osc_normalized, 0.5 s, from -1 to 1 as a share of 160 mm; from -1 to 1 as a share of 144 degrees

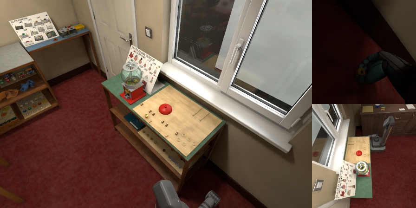R 503 -26 14, 0 -1 -100, 98 -20 0, 20, tips 13 21 105, 20 53 105, 5 54 105. Base. Camera -235 7 1920, 46 49 -74, 73 -68 0

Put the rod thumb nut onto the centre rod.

[-0.001, 0.000, 0.023, 0.000, 0.000, 0.000, 0.94, 0.005, 0.076, -0.018, -0.005, -0.030, -0.004, 0.000, -0.019, -0.012, 0.000, 0.000, 0.000]
